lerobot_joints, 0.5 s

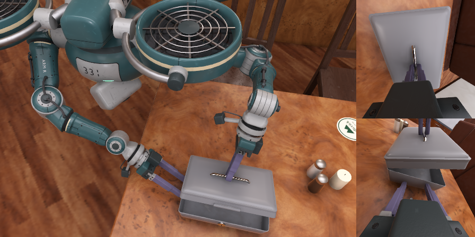R joints 67 -12 -108 67 -146 13 -159, 315 271 32, 20 85 -49, 95 -4 32, 50. L joints -44 71 59 110 90 -81 91, 299 406 126, 41 -17 -89, 91 -2 42, 8. Torso joints 453. Camera 673 333 854, -59 -11 -80, -19 98 0
{"right_j1.pos": 66.6, "right_j2.pos": -12.0, "right_j3.pos": -107.7, "right_j4.pos": 67.0, "right_j5.pos": -145.6, "right_j6.pos": 12.7, "right_j7.pos": -159.3, "right_grip.pos": 63, "left_j1.pos": -44.4, "left_j2.pos": 70.9, "left_j3.pos": 58.7, "left_j4.pos": 109.9, "left_j5.pos": 89.6, "left_j6.pos": -81.1, "left_j7.pos": 90.7, "left_grip.pos": 10, "t1.pos": 452.8}

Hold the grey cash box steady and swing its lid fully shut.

{"right_j1.pos": 66.8, "right_j2.pos": -12.3, "right_j3.pos": -108.0, "right_j4.pos": 66.9, "right_j5.pos": -145.2, "right_j6.pos": 12.3, "right_j7.pos": -159.3, "right_grip.pos": 63, "left_j1.pos": -49.6, "left_j2.pos": 96.8, "left_j3.pos": 45.8, "left_j4.pos": 89.8, "left_j5.pos": 103.2, "left_j6.pos": -78.7, "left_j7.pos": 91.3, "left_grip.pos": 0, "t1.pos": 452.8}
